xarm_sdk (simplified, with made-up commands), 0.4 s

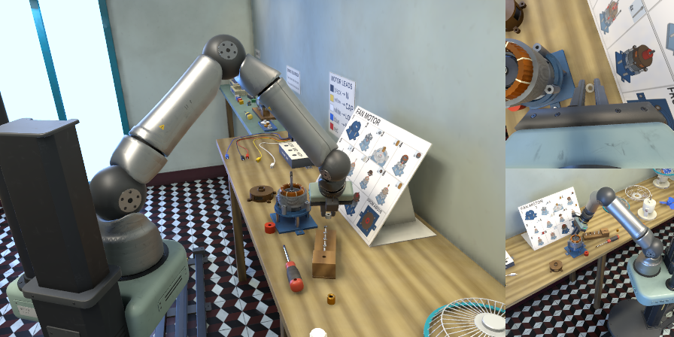R 430 -385 42, 51 13 -85, 25 -97 0, 16. Base. Camera -613 -518 610, 88 29 -38, 29 -95 -7
arm.set_servo_cartesian([429.9, -385.0, 42.4, 179.9, -32.1, 14.4])
arm.set_gripper_position(124)
base.move(0.0, 0.0, 0.0)

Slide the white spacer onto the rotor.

arm.set_servo_cartesian([430.2, -351.5, 125.5, 180.3, -32.0, 9.5])
arm.set_gripper_position(92)
